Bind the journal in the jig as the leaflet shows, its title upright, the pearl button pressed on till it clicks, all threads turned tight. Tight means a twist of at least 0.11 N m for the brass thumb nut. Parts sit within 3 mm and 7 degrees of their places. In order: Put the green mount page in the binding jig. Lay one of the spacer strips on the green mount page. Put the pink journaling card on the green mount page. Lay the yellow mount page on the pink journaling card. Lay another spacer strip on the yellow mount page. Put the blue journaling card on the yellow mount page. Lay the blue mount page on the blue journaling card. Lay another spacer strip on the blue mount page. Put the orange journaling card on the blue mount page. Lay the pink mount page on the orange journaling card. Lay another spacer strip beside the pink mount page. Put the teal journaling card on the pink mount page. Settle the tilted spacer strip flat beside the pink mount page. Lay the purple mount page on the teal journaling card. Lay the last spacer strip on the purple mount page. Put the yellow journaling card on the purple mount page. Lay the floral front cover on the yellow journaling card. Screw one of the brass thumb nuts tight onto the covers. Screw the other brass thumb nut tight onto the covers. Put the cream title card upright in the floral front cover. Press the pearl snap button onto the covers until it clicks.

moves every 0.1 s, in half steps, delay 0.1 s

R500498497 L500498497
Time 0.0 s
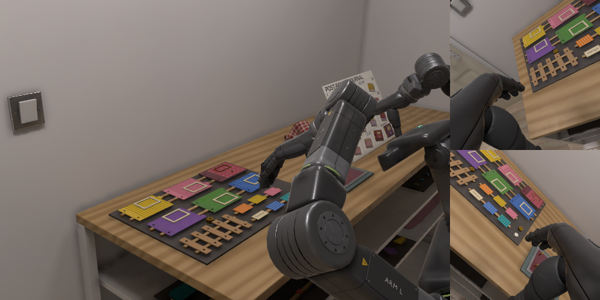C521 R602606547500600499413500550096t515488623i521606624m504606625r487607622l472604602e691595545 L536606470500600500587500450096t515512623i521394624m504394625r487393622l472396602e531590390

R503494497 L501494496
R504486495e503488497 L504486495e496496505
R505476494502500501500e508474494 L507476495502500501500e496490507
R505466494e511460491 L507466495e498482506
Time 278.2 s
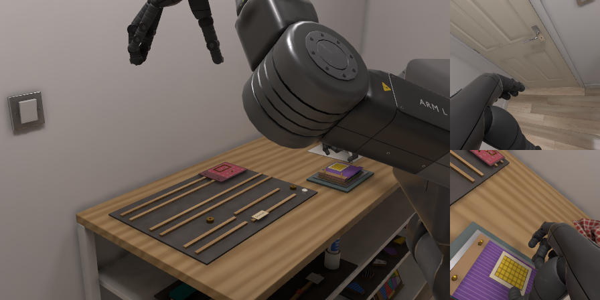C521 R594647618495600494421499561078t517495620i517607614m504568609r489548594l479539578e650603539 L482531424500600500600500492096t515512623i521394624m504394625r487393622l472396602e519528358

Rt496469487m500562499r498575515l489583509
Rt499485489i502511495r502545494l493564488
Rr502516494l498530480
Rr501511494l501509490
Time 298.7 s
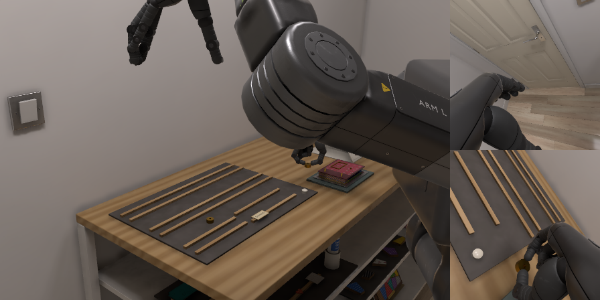C521 R568646599499600498401499515007t518531607i518561608m506545563r490543556l478542551e646602544 L482531424500600500600500492096t515512623i521394624m504394625r487393622l472396602e519528358

R574516555
R555514540
R534510525
R514504512
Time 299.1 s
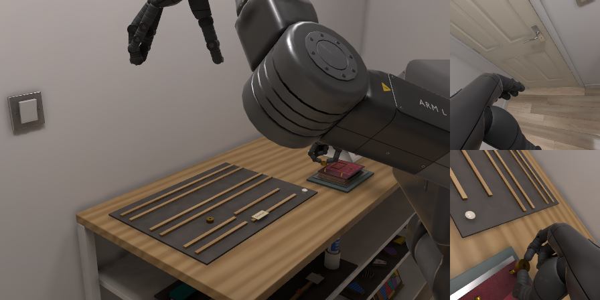C521 R580649609499600497401499515007t518531607i518561608m506545563r490543556l478542551e646601544 L482531424500600500600500492096t515512623i521394624m504394625r487393622l472396602e519528358

hold
hold
hold
hold
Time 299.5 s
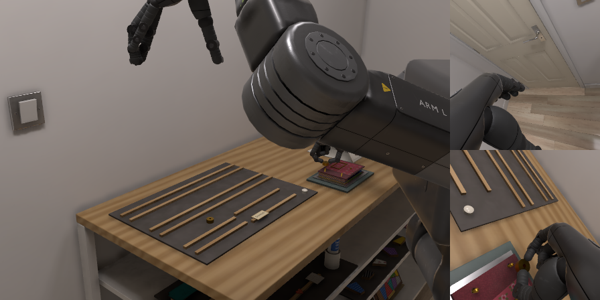C521 R581649609499600497401499515007t518531607i518561608m506545563r490543556l478542551e646601544 L482531424500600500600500492096t515512623i521394624m504394625r487393622l472396602e519528358

R497500492498498499500
R495502485
R495504485
R496506486
hold
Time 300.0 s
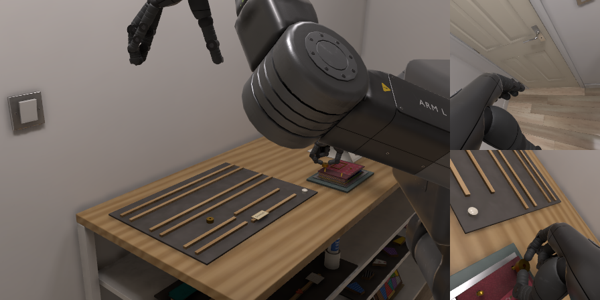C521 R580650606500600497401500514007t518531607i518561608m506545563r490543556l478542551e647602543 L482531424500600500600500492096t515512623i521394624m504394625r487393622l472396602e519528358

R498500496
hold
hold
R498500499
R498502499503500500500
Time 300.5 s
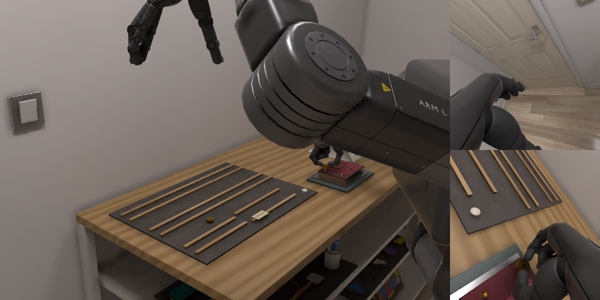C521 R580651606499600497401500515007t518531607i518561608m506545563r490543556l478542551e647602543 L482531424500600500600500492096t515512623i521394624m504394625r487393622l472396602e519528358

R498504499
R498506499
R498508499
R498508499
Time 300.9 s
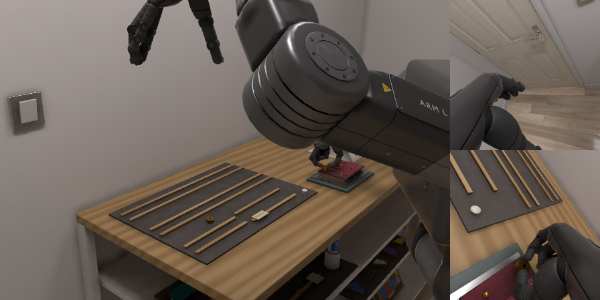C521 R580653606499600498401500515007t518531607i518561608m506545563r490543556l478542551e646603543 L482531424500600500600500492096t515512623i521394624m504394625r487393622l472396602e519528358

hold
hold
R498498499
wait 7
Rt500503498i501496498
Rt500501500i500499500
Rt500499500i500501500
Rt500498500i500502500
Rt500497500i500503500
Rt500497500i500503500
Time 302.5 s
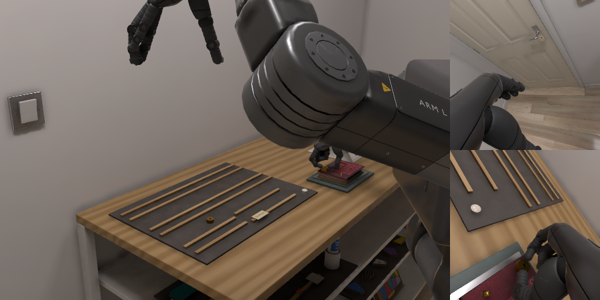C521 R580653606499600498401500515009t518530607i518563608m506545563r490543556l478542551e646603543 L482531424500600500600500492096t515512623i521394624m504394625r487393622l472396602e519528358

Rt499497500i499504500m500499504r500498503l500499503
Rm500500506r500499503
Rm500500506r500498506l501498506
Rm500500506r500499504
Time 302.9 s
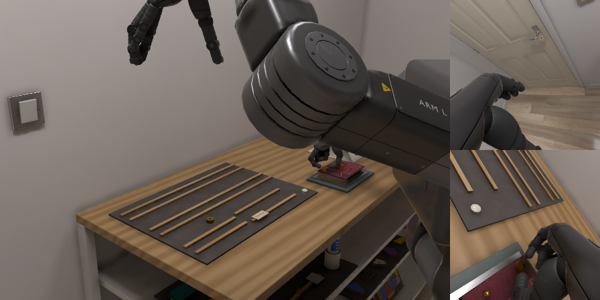C521 R580653606499600498401500515014t517526607i517567608m506545568r490542559l478540554e646603543 L482531424500600500600500492096t515512623i521394624m504394625r487393622l472396602e519528358

Rm500499505l500500503
R498504499503500500500r500500502l500500502
R498508499506502500500r500500502
Rm500500501r500500502
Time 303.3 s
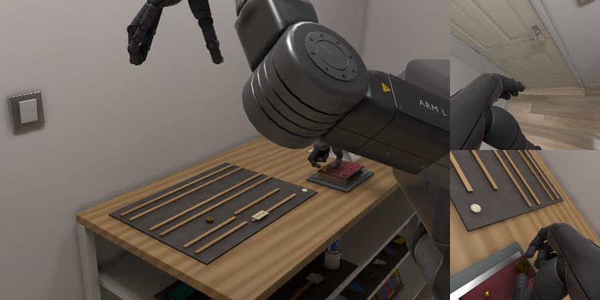C521 R580654607500600499401500515014t517526607i517567608m506544573r490541563l478539558e647604542 L482531424500600500600500492096t515512623i521394624m504394625r487393622l472396602e519528358

Rr500500502l501500501
hold
hold
Rt500504500i500496500
Rt501505500i501495500
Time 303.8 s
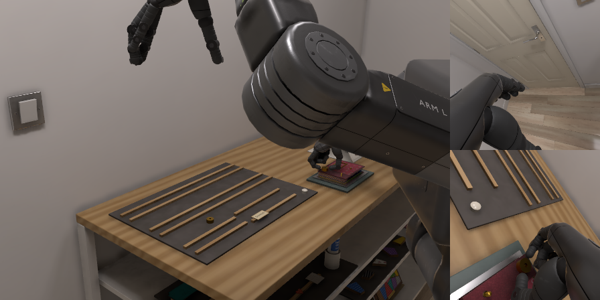C521 R580654607499600500401499515013t517527607i517566608m506544574r490541565l479539559e647604542 L482531424500600500600500492096t515512623i521394624m504394625r487393622l472396602e519528358

R500498497i501495500
Rt500500499i501495500
Rt500497500i500497500
R498498499t500500499i500498498
Rt500504498i500497497m500500497r500500497l500500498
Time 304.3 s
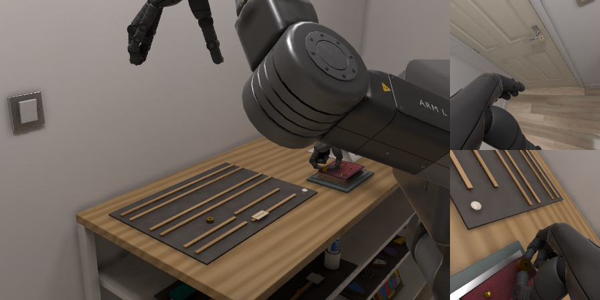C521 R580654606499600500401499515010t517528607i518561608m506544574r490541565l479539559e647604542 L482531424500600500600500492096t515512623i521394624m504394625r487393622l472396602e519528358

hold
Rt501504499i501495499m500500497r500500497l501500497
Rm500500497r500500497
Rt500503499i501494498m500500497l501501498
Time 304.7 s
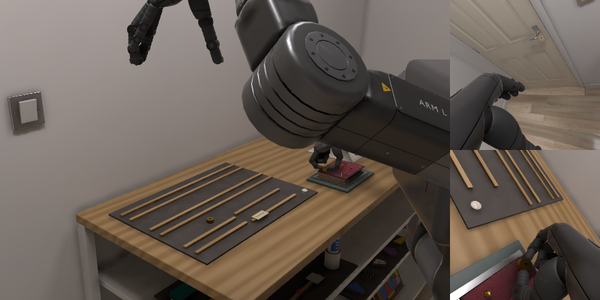C521 R580654607499600500401499515007t518531606i518561608m506544571r490541562l479539557e647604542 L482531424500600500600500492096t515512623i521394624m504394625r487393622l472396602e519528358

Rm500500497r500500497l500500498
Rm500500497l500500498
Rm500500497r500501497l500500498
hold
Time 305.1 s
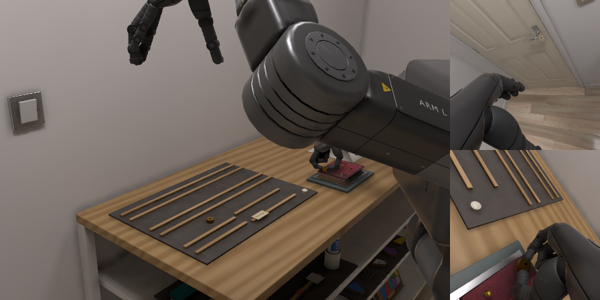C521 R580654607499600500401499515007t518531607i518561608m506544566r490541558l479540553e647604542 L482531424500600500600500492096t515512623i521394624m504394625r487393622l472396602e519528358

Rm500500497r500501498l500501498
hold
hold
Rm500501499r499501499l500501499
hold
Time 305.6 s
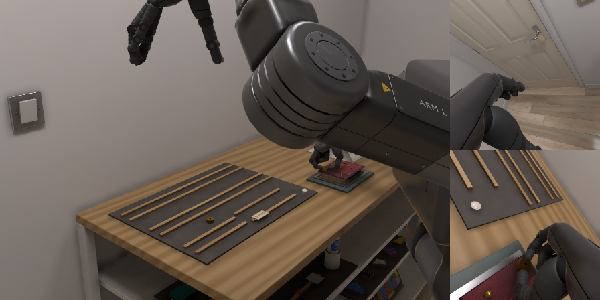C521 R580654607499600500401499515007t518531607i518561608m506545563r490542556l478542551e647604542 L482531424500600500600500492096t515512623i521394624m504394625r487393622l472396602e519528358

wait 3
Rt501504498i501496498m500500501r500500501l500500501
Rt500500499i500503500m500500502
Rt500497500i500505500m500500503r500499502l500499502
Rt497498500i503504500r500499502
Rt492499500i507500500m500500502r500499502l501499502
Rt489502500i510497500r500500502
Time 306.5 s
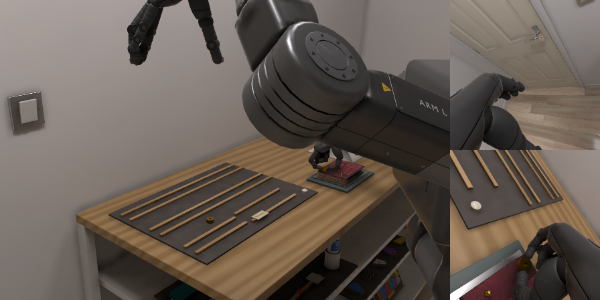C521 R580654607499600500401499515011t516529606i520566608m506545566r490541558l478541553e647604542 L482531424500600500600500492096t515512623i521394624m504394625r487393622l472396602e519528358

Rt490502500i509496500m500499502r500500502
Rt496504500i504495500l500500501
Rt501506500i498493499r500500501
Rt505508499i495492498m500500501r500500501
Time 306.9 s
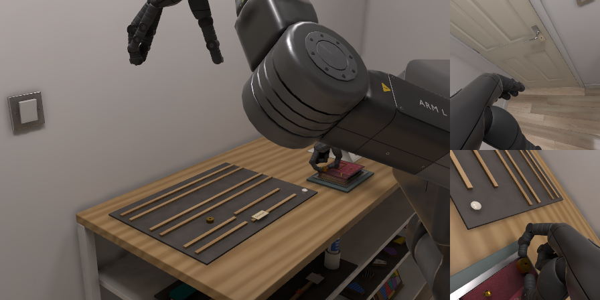C521 R580654607499600500401499515003t506533606i529559608m506544568r490541561l478540555e647604542 L482531424500600500600500492096t515512623i521394624m504394625r487393622l472396602e519528358

Rt506506499l501500501
hold
Rt506504498i496495497r500500501
Rt506504498i495496497m500500501
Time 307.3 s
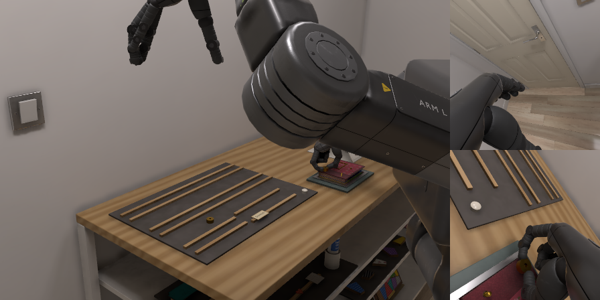C521 R580654607499600500401499515002t508534607i527558609m506544568r490541561l479540556e647604542 L482531424500600500600500492096t515512623i521394624m504394625r487393622l472396602e519528358

Rt507504498i495496497
Rt507504497i495495497
Rt508504497i496495497
Ri497494497
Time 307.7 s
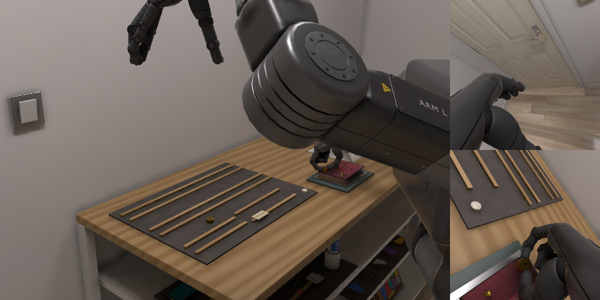C521 R580654607499600500401499515005t515533607i521562609m506544569r490541562l479540556e647604542 L482531424500600500600500492096t515512623i521394624m504394625r487393622l472396602e519528358

Rt505505497i498493497
Rt502499499i498499499
Rt502498499i499502499
Rt502497499i500504499
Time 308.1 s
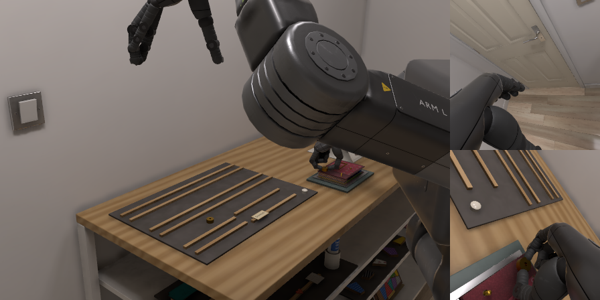C521 R580654607499600500401499515007t518531607i518562609m506544569r490541562l479540556e647604542 L482531424500600500600500492096t515512623i521394624m504394625r487393622l472396602e519528358

Rt500498499i501503499
Rt494499500i505501500
Rt489501500i509498500
Rt488503500i511496500
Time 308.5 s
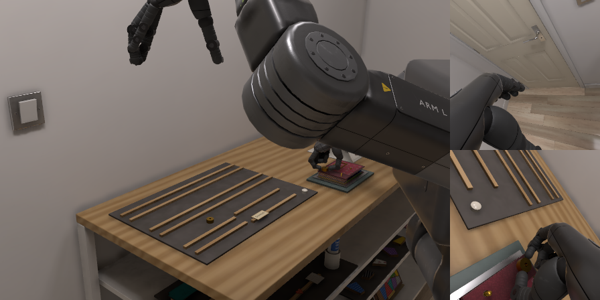C521 R580654607499600500401499515011t515529606i521565608m506544569r490541562l479540556e647604542 L482531424500600500600500492096t515512623i521394624m504394625r487393622l472396602e519528358

Rt492503500i506495500
Rt499505500i501494499
Rt503507499i496493498
Rt505508499i495493498
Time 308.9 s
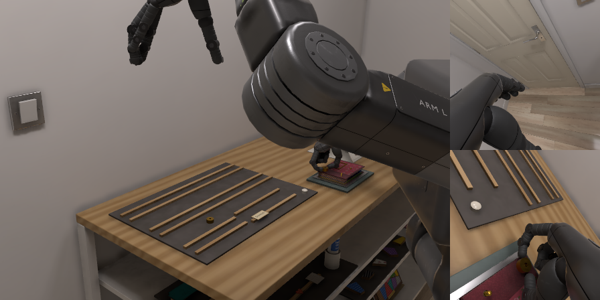C521 R580654607499600500401499515003t507533606i529559608m506544569r490541562l479540556e647604542 L482531424500600500600500492096t515512623i521394624m504394625r487393622l472396602e519528358

Rt505505499
Rt506504499i497495498
Rt506504498i496495497
Rt507504498i496496497
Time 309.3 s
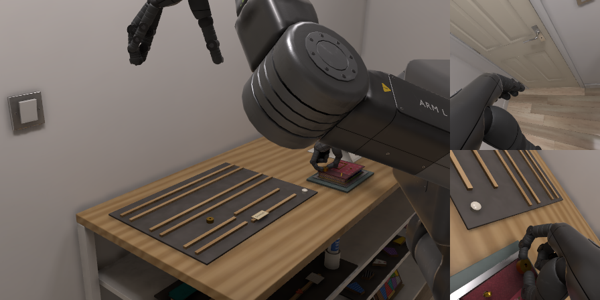C521 R580654607499600500401499515003t509534607i526559609m506544569r490541562l479540556e647604542 L482531424500600500600500492096t515512623i521394624m504394625r487393622l472396602e519528358

Rt507504497i495496497
Rt508504497i495495497
Rt507504497i495494497
Rt506505497
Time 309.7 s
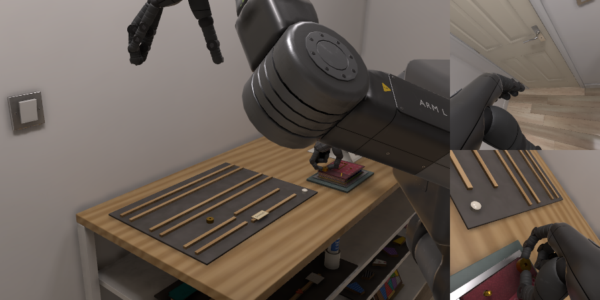C521 R580654607499600500401499515006t516532607i520562609m506544569r490541562l479540556e647604542 L482531424500600500600500492096t515512623i521394624m504394625r487393622l472396602e519528358

hold
Rt502499499i500501499
Rt502497499i500504499
Rt501497499
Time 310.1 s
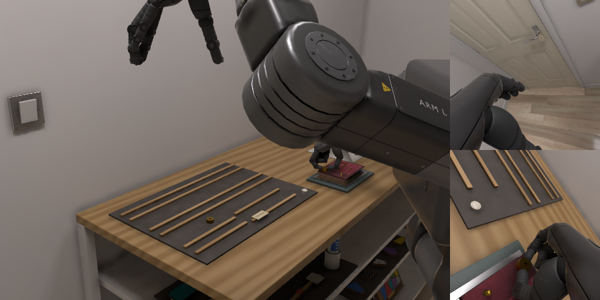C521 R580654607499600500401499515008t518531607i518562608m506544569r490541562l479540556e647604542 L482531424500600500600500492096t515512623i521394624m504394625r487393622l472396602e519528358

Rt496498500i503502500
Rt491500500i508499500
Rt488502500i511497500
Rt490503500i508495500
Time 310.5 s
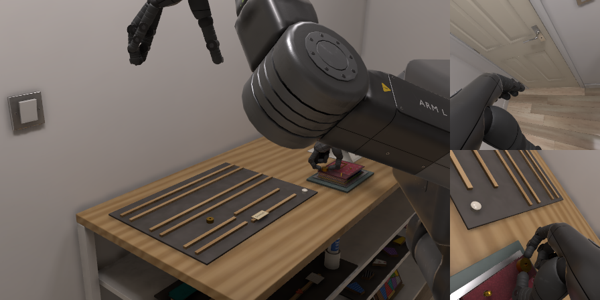C521 R580654606499600500401499515011t513529606i524565608m506544569r490541562l479540556e647604542 L482531424500600500600500492096t515512623i521394624m504394625r487393622l472396602e519528358

Rt496505500i503495500
Rt502507500i498493499
Rt505508499i496492498
Rt505505499i496494498
